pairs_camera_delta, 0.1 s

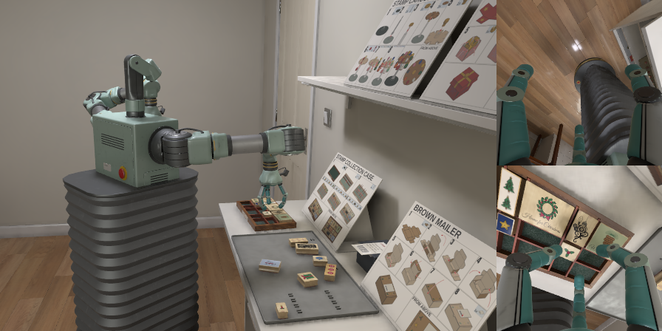R 94 158 1831, 4 97 25, 22 24 -95, 59, tips 0 -38 146, 32 19 147, -33 19 147. L -427 -116 1990, -1 97 25, 100 -1 9, 142, tips 0 82 147, 71 -41 147, -71 -41 147. Base. Camera 1507, 2 -97 -25

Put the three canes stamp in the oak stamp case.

R: position x=+30 y=+21 z=-80 rotation rx=-0.2 ry=+0.2 rz=+1.2 grip=+1 thumb thumb_x=+0 thumb_y=+0 thumb_z=+0 index index_x=+0 index_y=+0 index_z=+0 middle middle_x=+0 middle_y=+0 middle_z=+0 | L: position x=+0 y=+0 z=+0 rotation rx=+0.1 ry=+0.0 rz=+0.1 | base forward=+0 left=+0 turn_left=+0.0
